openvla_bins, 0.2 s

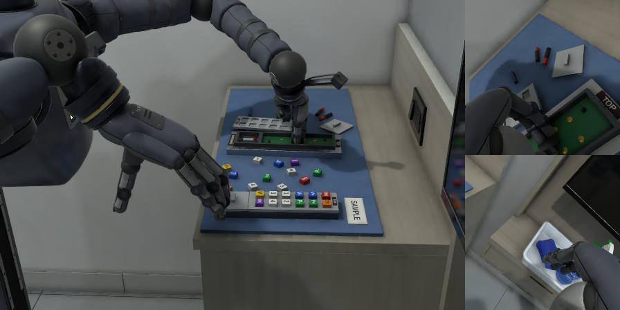R -75 56 721, 3 88 47, 100 -3 -1, 96, tips 15 -12 123, 21 106 124, 4 106 125, -13 107 122, -28 104 102. L 148 -43 1370, 3 89 46, -18 46 -87, 10, tips 15 -33 124, 23 -58 125, 6 -58 125, -10 -43 56, -22 -42 51. Base. Camera 643, -3 -88 -47

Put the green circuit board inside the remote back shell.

128 128 128 128 128 128 255 128 128 128 128 128 128 128 128 128 128 128 128 128 128 128 128 126 127 128 128 128 37 128 132 129 128 125 128 128 125 129 128 128 128 128 128 128 128 128 128
